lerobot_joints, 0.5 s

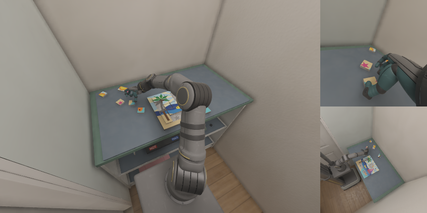R joints 34 36 36 91 40 38 -55, 576 82 60, -8 44 -89, 89 43 14, 30, tips 13 10 91, 13 68 91, 5 37 62. Torso joints 474. Base. Camera 11 126 585, 61 -28 -74, -41 -91 0
{"j1.pos": 34.3, "j2.pos": 35.7, "j3.pos": 35.7, "j4.pos": 90.7, "j5.pos": 39.6, "j6.pos": 37.9, "j7.pos": -54.7, "grip.pos": 37, "thumb_x.pos": 13.0, "thumb_y.pos": 9.8, "thumb_z.pos": 90.9, "index_x.pos": 13.0, "index_y.pos": 68.3, "index_z.pos": 91.1, "middle_x.pos": 5.5, "middle_y.pos": 36.9, "middle_z.pos": 62.0, "t1.pos": 473.9, "forward.pos": 0.0, "left.pos": 0.0, "turn_left.pos": 0.0}

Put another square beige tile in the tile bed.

{"j1.pos": 18.2, "j2.pos": 49.0, "j3.pos": 30.5, "j4.pos": 70.7, "j5.pos": 30.8, "j6.pos": 39.9, "j7.pos": -47.6, "grip.pos": 37, "thumb_x.pos": 12.3, "thumb_y.pos": 10.2, "thumb_z.pos": 90.8, "index_x.pos": 13.1, "index_y.pos": 68.3, "index_z.pos": 91.0, "middle_x.pos": 5.5, "middle_y.pos": 36.3, "middle_z.pos": 61.6, "t1.pos": 473.9, "forward.pos": 0.1, "left.pos": 0.1, "turn_left.pos": 0.0}
